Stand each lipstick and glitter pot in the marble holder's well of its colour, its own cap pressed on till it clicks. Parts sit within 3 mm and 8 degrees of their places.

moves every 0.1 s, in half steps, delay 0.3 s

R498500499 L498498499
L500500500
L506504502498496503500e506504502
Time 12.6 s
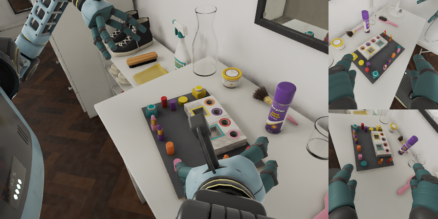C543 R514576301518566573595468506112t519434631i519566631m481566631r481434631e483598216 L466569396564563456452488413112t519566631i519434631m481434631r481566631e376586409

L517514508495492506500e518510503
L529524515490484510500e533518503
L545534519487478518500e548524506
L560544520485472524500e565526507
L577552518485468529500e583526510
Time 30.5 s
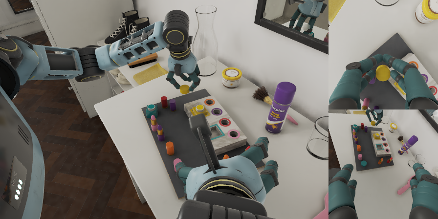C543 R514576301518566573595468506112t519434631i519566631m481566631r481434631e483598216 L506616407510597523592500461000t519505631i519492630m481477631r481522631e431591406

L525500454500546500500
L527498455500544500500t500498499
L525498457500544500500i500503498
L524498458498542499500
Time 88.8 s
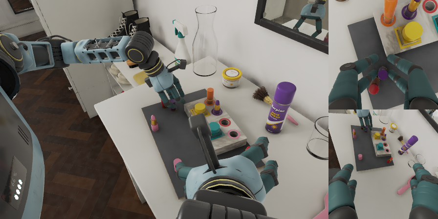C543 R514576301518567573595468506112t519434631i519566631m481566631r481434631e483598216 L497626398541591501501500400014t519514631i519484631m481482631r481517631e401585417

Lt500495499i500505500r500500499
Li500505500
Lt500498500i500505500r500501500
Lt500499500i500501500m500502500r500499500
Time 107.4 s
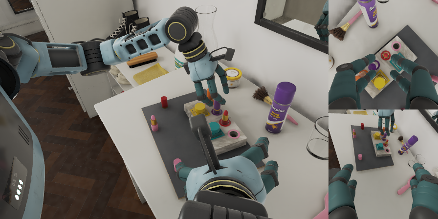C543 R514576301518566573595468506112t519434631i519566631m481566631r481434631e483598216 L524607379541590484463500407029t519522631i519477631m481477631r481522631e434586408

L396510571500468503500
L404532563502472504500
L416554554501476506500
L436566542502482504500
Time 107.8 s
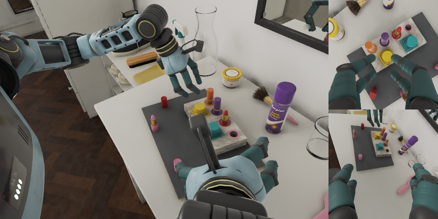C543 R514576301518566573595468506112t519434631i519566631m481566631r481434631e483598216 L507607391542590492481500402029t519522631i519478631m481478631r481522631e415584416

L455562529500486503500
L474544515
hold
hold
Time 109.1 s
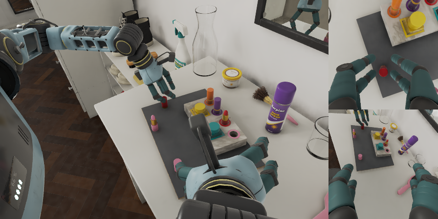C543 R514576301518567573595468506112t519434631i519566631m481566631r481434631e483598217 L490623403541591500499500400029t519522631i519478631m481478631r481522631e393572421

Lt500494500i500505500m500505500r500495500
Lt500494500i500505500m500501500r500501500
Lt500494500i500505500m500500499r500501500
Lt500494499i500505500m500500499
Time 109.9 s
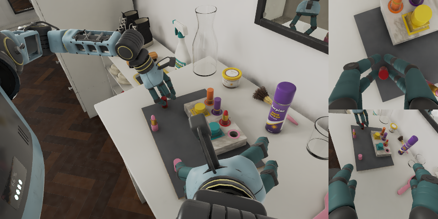C543 R514576301518567573595468506112t519434631i519566631m481566631r481434631e483598217 L490626403541591500499500400003t519508631i519489631m481483631r481519631e393574421

L500494497t500495498i500506497m500507498r500492498
L506480492500502500500t500496498i500504497m500505499r500494498
L515460486500504500500
L531432476500508500500
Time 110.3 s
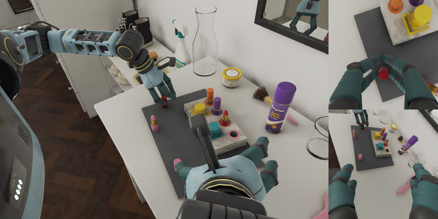C543 R514576301518567573595468506112t519434631i519566631m481566631r481434631e483598217 L490626403541591500499500400000t519505632i519492631m481483631r481518631e393574421

L548410466500512500500
L566398452500516500500
L579402442500520500500
L590426435500522500500
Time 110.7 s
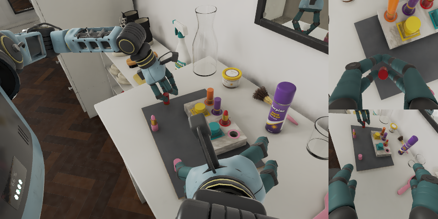C543 R514576301518567573595468506112t519434631i519566631m481566631r481434631e483598217 L493619401541591499497500400000t519504631i519491631m481483631r481517631e395576420

L595454431501524498500
L597478428501526498500
L597490428500526497500t500498499
L596496430500524497500
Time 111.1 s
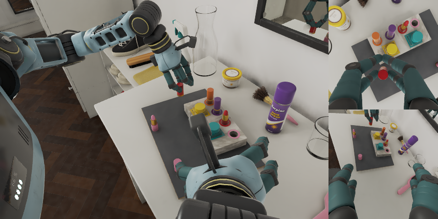C543 R514576301518567572595468506112t519434631i519566631m481566631r481434631e483598217 L506605392540592494486500401000t519504631i519491631m481483631r481517631e414583417

L591498433500522497500
L580498441500520497500t500498499
L568500451500516497500
L551506463500512497500
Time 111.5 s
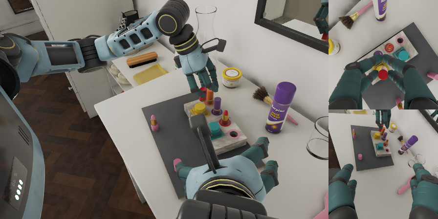C543 R515576301518567572595468506112t519434631i519566631m481566631r481434631e483598217 L522603380539591488471500404000t519504631i519492631m481483631r481517631e433585409

L535512477500508497500i500504499
L520512487t500498499
L506508495500502500500
hold
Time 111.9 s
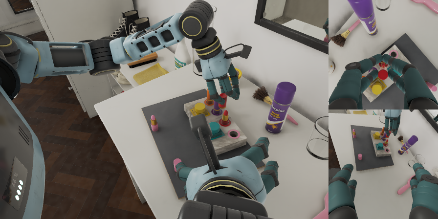C543 R515576301518567573595468506112t519434631i519566631m481566631r481434631e483598216 L534603372538591485463500407000t519504631i519492630m481483631r481517631e445583402

L497500500
Lt500498499
hold
hold
Li500503498
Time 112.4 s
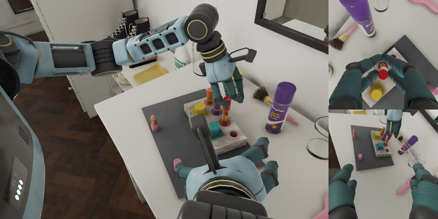C543 R514576301518566573595468506112t519434631i519566631m481566631r481434631e483598216 L535605371537591484461500408000t519505631i519492631m481483631r481517631e447583400

L500504500501500498500
L500508500
L500512500
L497512500
L497512500
L497512500
L497512500
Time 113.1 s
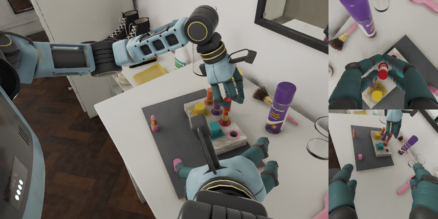C543 R514576301518566573595468506112t519434631i519566631m481566631r481434631e483598216 L536606371538591485461501408000t519505631i519491630m481483631r481517631e446584400

L497512500
L498512499
L498512499
L498514499
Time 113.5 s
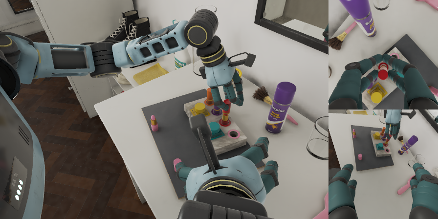C543 R514576301518566573595468506112t519434631i519566631m481566631r481434631e483598216 L536608371538591485461501408000t519505631i519491630m481483631r481517631e446585400

L497514500
L497514500
L497512500
L498512499
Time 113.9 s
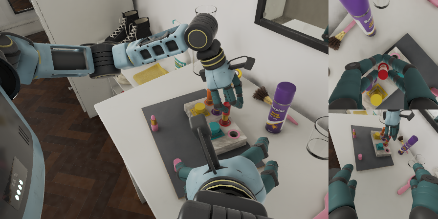C543 R515576301518566573595468506112t519434631i519566631m481566631r481434631e483598216 L536610371538591485461501408000t519505631i519491630m481483631r481517631e445585400

L498512499
L498512499
L498510499
L497508500
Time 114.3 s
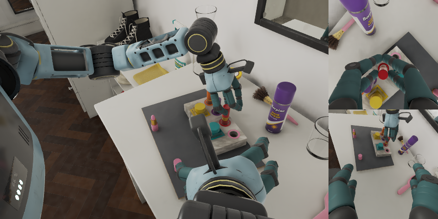C543 R514576301518566573595468506112t519434631i519566631m481566631r481434631e483598216 L536613371538591485461501408000t519505631i519491630m481483631r481517631e445586400

hold
hold
hold
L498498499
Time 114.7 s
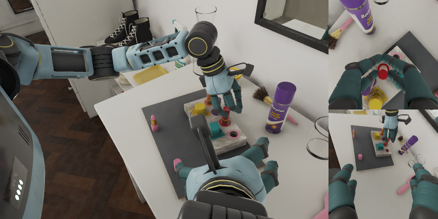C543 R515576301518566573595468506112t519434631i519566631m481566631r481434631e483598216 L536615371538591485461501408000t519505631i519491630m481483631r481517631e444587400

L498496499t500502500i500500499m500503499r500497499
L498494499t500510501i500493501m500499500r500501500
L498490499t500517500i500487501m500495500r500505500
L498482499t500515500i500487501m500495500r500505500
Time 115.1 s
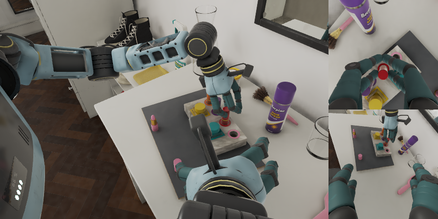C543 R514576301518566573595468506112t519434631i519566631m481566631r481434631e483598216 L535615371538591485461501408000t519505631i519491630m481483631r481517631e444587400

L498474499m500496500
L497472500e508484503
L497472500t500495500i500505500m500505500r500496500e506484505
L497478500t500495500i500505500
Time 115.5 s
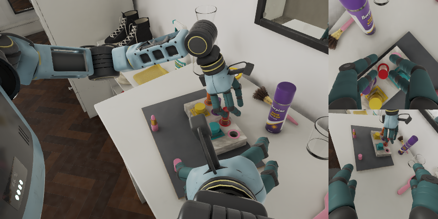C543 R514576301518566573595468506112t519434631i519566631m481566631r481434631e483598216 L536613371538591485461501408024t519521631i519480631m481479631r481521631e444587400

L498484499t500495500i500505500
Lt500495500i500505500m500505500r500496500
Lt500495500i500505500m500505500r500496500
L497500500t500495500i500505500m500505500r500496500
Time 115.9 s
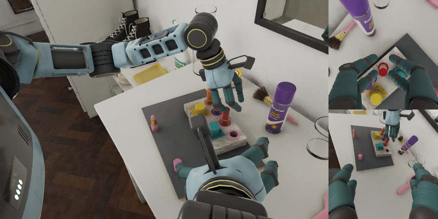C543 R514576301518566573595468506112t519434631i519566631m481566631r481434631e483598216 L535609371538591485461501408020t519518631i519482631m481482631r481518631e445585400

Lt500495500i500505500m500505500r500496500
L497504500t500495500i500505500m500505500r500496500
Lt500495500i500505500m500505500r500496500
L498506499t500495500i500505500m500505500r500496500
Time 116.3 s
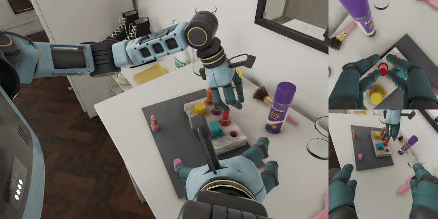C543 R515576301518566573595468506112t519434631i519566631m481566631r481434631e483598216 L536609371538591485461501408009t519512631i519487631m481487631r481514631e446584400

Lt500496500i500505500m500505500r500496500
L498506499r500496500
L497506500r500498501
L499510502t500495498i500507497m500506497r500495498
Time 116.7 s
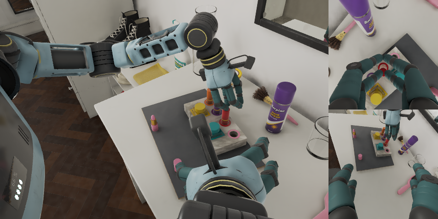C543 R515576301518566573595468506112t519434631i519566631m481566631r481434631e483598216 L535610371538591485461501408000t519506631i519492631m481493631r481510631e445585400

L500514500
L500520500i500507497m500506497
L500524500i500507497r500495498
L500528500502500501500
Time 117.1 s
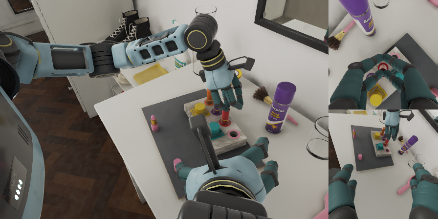C543 R514576301518566573595468506112t519434631i519566631m481566631r481434631e483598216 L535610371538591485461501408000t519506631i519493632m481495631r481508631e445585400

L502530501
Lt500496498i500506497r500495499
Lr500495499
hold
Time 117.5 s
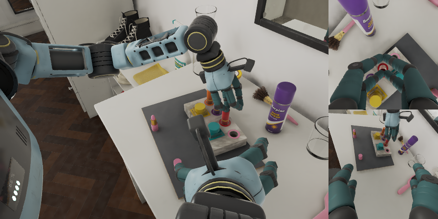C543 R514576300518566573595468506112t519434631i519566631m481566631r481434631e483598216 L536611371538591485461501408000t519505631i519493632m481496630r481509630e445585400

Lt500497498
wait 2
L499512502i500505498
L499496502t500497499m500504499
L497486500t500502500i500500499m500499500r500499500
L492476501t500511501i500490500m500490501r500507501
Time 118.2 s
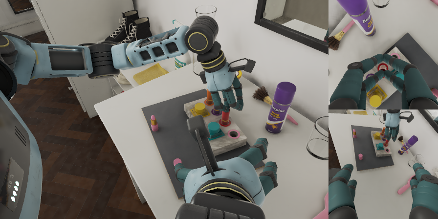C543 R514576300518566573595468506112t519434631i519566631m481566631r481434631e483598216 L536611371538591486461502408000t519506631i519493631m481496630r481509630e446585400

L474474501500498497500t500516500i500484500m500484501r500513501
L455478503500494497500
L432490506500490497500r500508500
L413498509498488499500i500497500
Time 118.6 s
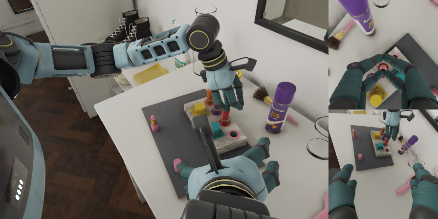C543 R515577301517567573595469506112t519434631i519566631m481566631r481434631e483598217 L536610371537592485461501408001t519509631i519492631m481493631r481509631e446585400

L395500513498486499500
L382500513497484500500e407506550
L374500514499484502500t500499500
L372500513499482502500i500501500
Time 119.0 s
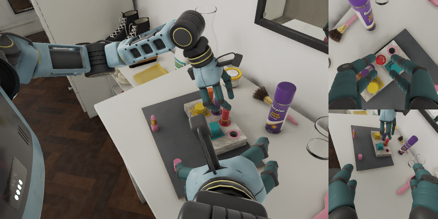C543 R514576301518566573595468506112t519434631i519566631m481566631r481434631e483598216 L527607372540591487465502406028t519522631i519478631m481480631r481521631e439587404

L372502513499484502500
L378504512499484502500
L389514511499486502500
L404526510499486502500
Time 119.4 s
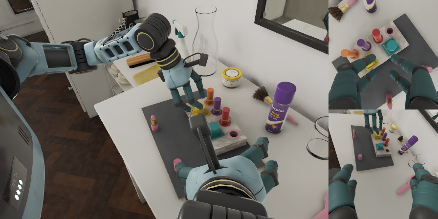C543 R514576301518566573595468506112t519434631i519566631m481566631r481434631e483598216 L507607374542590490474501403027t519522631i519478631m481479632r481521631e422587413

L427538507
L446540504499494502500
L469530501
hold
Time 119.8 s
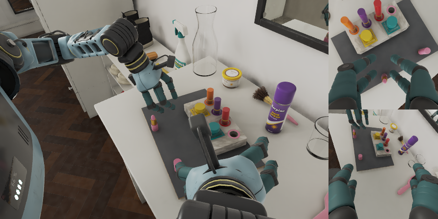C543 R514576301518566573595468506112t519434631i519566631m481566631r481434631e483598217 L489609376543590493483500401026t519521631i519479631m481479632r481521631e403581419

hold
hold
L498500499
hold
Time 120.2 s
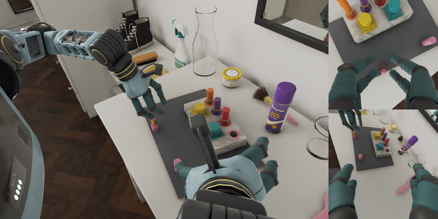C543 R514576301518566573595468506112t519434631i519566631m481566631r481434631e483598217 L482614377542590494486500401026t519521631i519479631m481479632r481521631e395575421

L498510499
L497526498
L497540498502500501500
L497546498
L498540499t500495500i500506500m500506500r500495500
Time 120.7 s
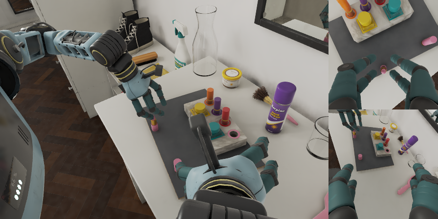C543 R514576301518566573595468506112t519434631i519566631m481566631r481434631e483598217 L482615377542590494486500401026t519521631i519479631m481479632r481521631e395575421

L498528499
L498516499t500495500i500506500m500506500r500495500
Lt500495500i500506500m500506500r500495500
L498502499t500495500i500506500m500506500r500495500
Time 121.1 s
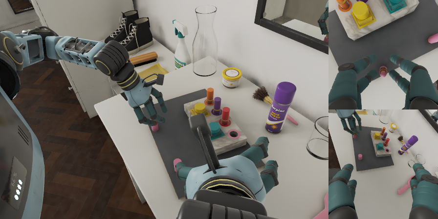C543 R514576301518567573595468506112t519434631i519566631m481566631r481434631e483598217 L482622377542591494486500401022t519519631i519481631m481481632r481519631e394577420

Lt500495500i500506500m500501500r500499500
Lt500495500i500506500m500501499
Lt500495500i500506500r500500499
Lt500495500i500505499m500501499
